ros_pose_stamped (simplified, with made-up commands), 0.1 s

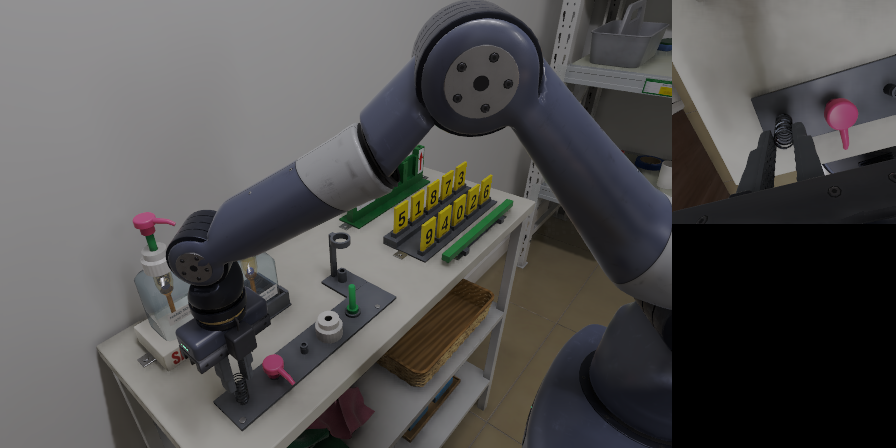R 519 299 882, 0 -1 -100, -8 -100 1, 19. Base. Camera 127 532 1400, 54 -65 -54, -78 -62 -4
pose: {position: {x: 0.5189, y: 0.2993, z: 0.8816}, orientation: {x: 0.999, y: -0.040, z: 0.001, w: 0.003}}
gripper: {position: 0.0192}
base: {forward: 0.0000, left: 0.0000, turn_left: 0.000}

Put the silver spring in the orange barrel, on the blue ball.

pose: {position: {x: 0.5271, y: 0.2897, z: 0.9137}, orientation: {x: 0.999, y: -0.040, z: 0.002, w: 0.003}}
gripper: {position: 0.0167}
base: {forward: -0.0002, left: -0.0002, turn_left: 0.000}
